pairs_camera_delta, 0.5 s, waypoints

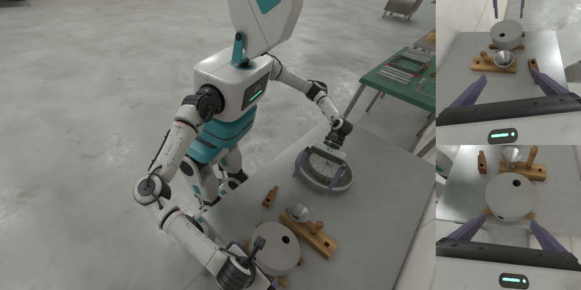R 128 381 716, 36 35 87, 66 56 -50, 128. L 379 156 908, -46 89 6, -82 -45 35, 128. Base. Camera 1599, 8 -72 -69

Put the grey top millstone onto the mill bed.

R: position x=+0 y=+0 z=+0 | L: position x=-79 y=+53 z=-63 rotation rx=+4.4 ry=-1.5 rz=-5.3 | base forward=+0 left=+0 turn_left=+0.0
